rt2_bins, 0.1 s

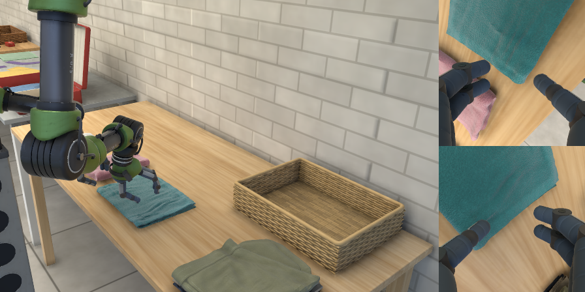R 311 -70 95, 50 -5 -86, 79 -37 48, 48, tips 0 -33 145, 12 32 147, -12 32 146. L 254 144 90, 50 3 -86, -81 -34 -48, 48, tips 0 33 145, 12 -32 146, -12 -32 146. Base. Camera -262 -1109 777, 59 70 -41, 77 -63 2

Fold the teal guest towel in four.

0 135 130 128 133 133 119 158 128 128 128 128 128 128 128 128 128 129 126 128 121 132 137 158 128 128 128 128 128 128 128 128 128 128 128 128
